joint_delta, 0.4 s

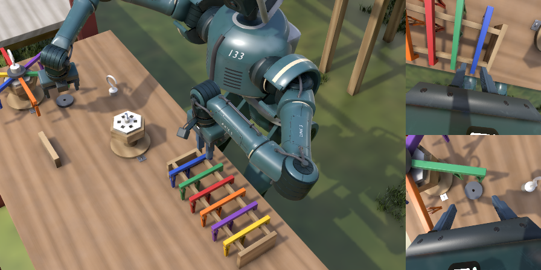R joints 116 33 -127 80 -80 92 -42, 526 -309 868, -8 -39 -92, -98 18 1, 82. L joints 93 52 -77 136 103 -100 85, 300 168 887, 0 1 -100, 0 -100 -1, 32. Torso joints 251. Base. Camera 809 874 1892, -39 -55 -74, -82 57 1

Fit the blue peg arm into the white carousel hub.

R468472499494457526525500 L499500500500499500500500 B500500500
